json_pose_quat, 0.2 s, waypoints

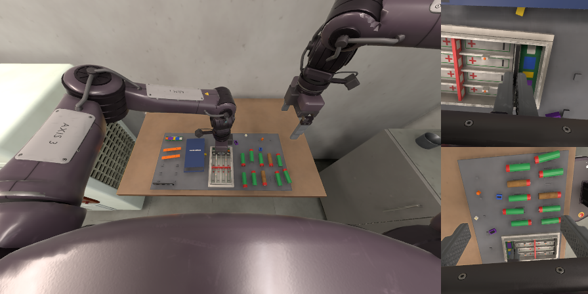R 443 -224 269, 0 0 -100, -100 0 0, 110. L 462 -5 41, -1 0 -100, 100 -1 -1, 4. Base. Head 0 58. Camera 122 -2 625, 53 0 -85, 0 -100 0
{"right": {"position": [0.443, -0.224, 0.269], "rotation": [0.001, -0.706, 0.708, 0.001], "gripper": 0.110}, "left": {"position": [0.462, -0.005, 0.041], "rotation": [0.004, -0.712, -0.702, 0.003], "gripper": 0.004}, "base": [0.000, 0.000, 0.000], "head": [-0.001, 1.012]}

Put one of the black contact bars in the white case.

{"right": {"position": [0.445, -0.224, 0.268], "rotation": [0.000, -0.706, 0.708, 0.001]}, "left": {"position": [0.462, -0.005, 0.029], "rotation": [0.002, -0.712, -0.702, 0.002], "gripper": 0.000}}
